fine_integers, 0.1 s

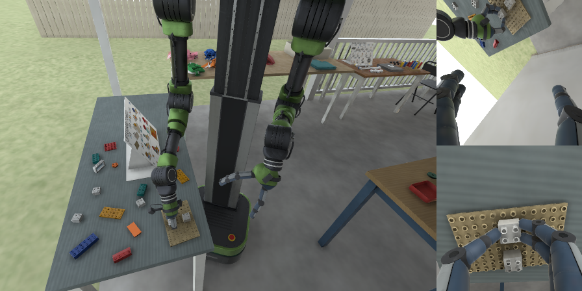R 409 -146 31, -3 -3 -100, -80 -60 5, 25, tips 0 -20 144, 12 22 146, -12 22 146. L 414 109 308, 45 -61 -66, 28 79 -54, 126, tips 0 75 145, 12 -74 147, -12 -74 147. Base. Camera 844 95 879, -75 -13 -65, -23 97 8
40860,-14645,3146,27701,-13885,-265,2484,0,-2024,14376,1152,2175,14618,-1151,2166,14617,41375,10867,30774,1646,24495,-8503,12610,0,7517,14544,1152,-7404,14655,-1152,-7403,14656,0,0,0

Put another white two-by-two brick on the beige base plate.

40766,-14643,1995,27692,-13882,-281,991,0,864,12980,1151,-431,13525,-1151,-442,13529,41386,10865,30757,1643,24507,-8499,12610,0,7519,14542,1151,-7410,14652,-1152,-7410,14652,6,2,0
